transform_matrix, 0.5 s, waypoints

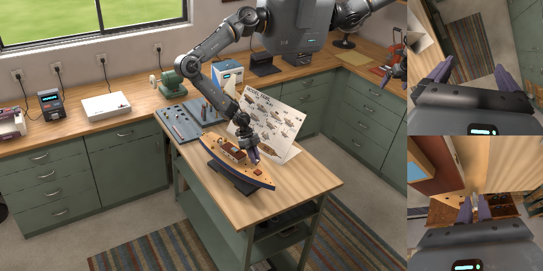R 328 -238 159, 46 27 -85, -47 88 3, 17. L 266 428 459, -34 5 -94, 21 98 -3, 94. Base. Camera 1478 -717 1237, -78 15 -61, 19 98 0
right matrix: -0.755 -0.470 0.459 0.328 -0.385 0.882 0.271 -0.238 -0.532 0.028 -0.846 0.159; gripper: 0.017
left matrix: -0.915 0.210 -0.344 0.266 0.207 0.977 0.045 0.428 0.346 -0.030 -0.938 0.459; gripper: 0.094
base: 0.000 0.000 0.000

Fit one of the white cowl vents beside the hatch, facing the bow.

right matrix: -0.701 -0.472 0.534 0.324 -0.360 0.881 0.307 -0.240 -0.615 0.023 -0.788 0.157; gripper: 0.015
left matrix: -0.916 0.210 -0.342 0.266 0.207 0.977 0.045 0.428 0.344 -0.029 -0.939 0.459
